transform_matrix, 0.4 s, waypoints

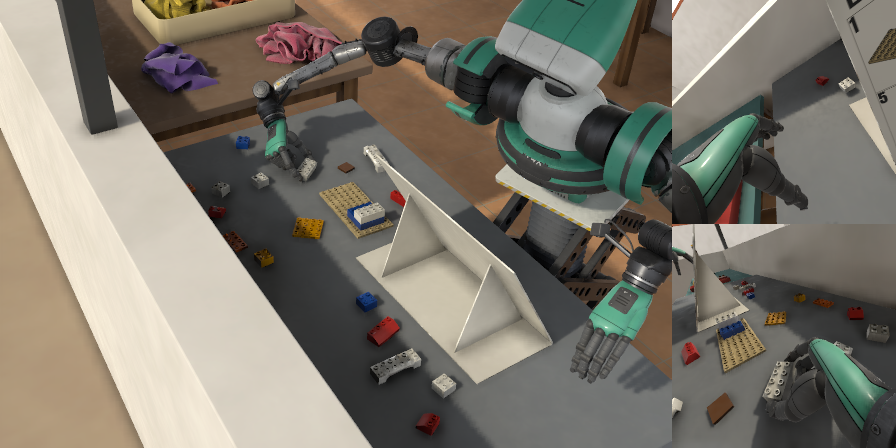R 343 -525 19, -31 65 -70, 90 43 0, 42, tips 15 9 125, 14 87 126, 7 45 63, -10 43 56, -22 42 51. L 472 364 148, 0 1 -100, -100 0 0, 96, tips 15 12 123, 21 -106 124, 4 -106 125, -13 -107 122, -28 -104 102. Base. Camera 1455 724 1189, -54 -56 -63, -72 70 0
right matrix: -0.297 0.904 -0.307 0.343 0.633 0.427 0.646 -0.525 0.715 -0.002 -0.699 0.019; gripper: 0.042; thumb: 0.015 0.009 0.125; index: 0.014 0.087 0.126; middle: 0.007 0.045 0.063; ring: -0.010 0.043 0.056; little: -0.022 0.042 0.051
left matrix: 0.001 -1.000 0.002 0.472 -1.000 -0.001 0.007 0.364 -0.007 -0.002 -1.000 0.148; gripper: 0.096; thumb: 0.015 0.012 0.123; index: 0.021 -0.106 0.124; middle: 0.004 -0.106 0.125; ring: -0.013 -0.107 0.122; little: -0.028 -0.104 0.102
base: 0.000 0.000 0.000

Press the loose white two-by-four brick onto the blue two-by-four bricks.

right matrix: -0.297 0.904 -0.306 0.343 0.633 0.427 0.646 -0.525 0.715 -0.002 -0.699 0.019; gripper: 0.052; thumb: 0.015 0.001 0.125; index: 0.014 0.094 0.126; middle: 0.007 0.043 0.071; ring: -0.010 0.041 0.061; little: -0.022 0.040 0.056
left matrix: 0.001 -1.000 0.002 0.472 -1.000 -0.001 0.006 0.364 -0.006 -0.002 -1.000 0.148
